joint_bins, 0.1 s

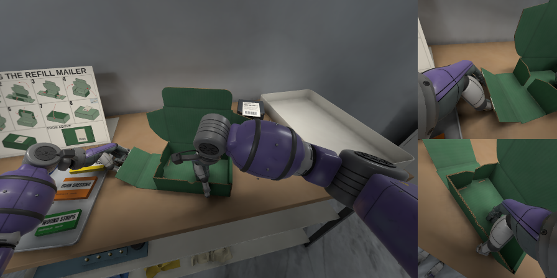R joints 86 25 -73 106 52 -91 59, 450 -8 31, -34 -8 -94, 91 23 -35, 69, tips 15 5 124, 21 88 125, 4 89 125, -13 90 121. L joints 49 36 -6 76 80 -69 -3, 558 247 15, -11 -66 -74, -99 17 0, 25, tips 15 -19 124, 15 -75 125, 6 -43 74, -10 -40 66. Torso joints 434. Base. Head -4 42. Camera 166 -6 474, 74 -5 -67, -7 -100 0

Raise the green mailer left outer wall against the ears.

128 128 128 128 128 128 128 209 128 128 128 128 128 128 128 128 128 128 128 128 126 125 128 131 129 130 132 66 128 128 128 128 128 128 128 128 128 128 128 128 128 128 128 128 128 128
